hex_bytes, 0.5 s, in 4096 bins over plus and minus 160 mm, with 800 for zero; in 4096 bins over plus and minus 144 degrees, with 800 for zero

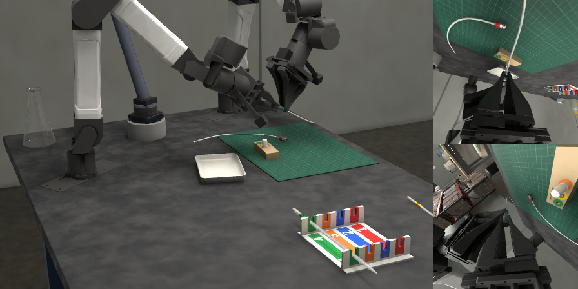R 128 471 1669, 66 43 62, -55 84 0, 11. L 156 480 1700, -45 81 -38, 67 2 -74, 8. Camera 581, -1 32 95, 100 2 0

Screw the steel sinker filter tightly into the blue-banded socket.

7DF82E8028007FFB8DE248017FB8008017FF7FFFFF
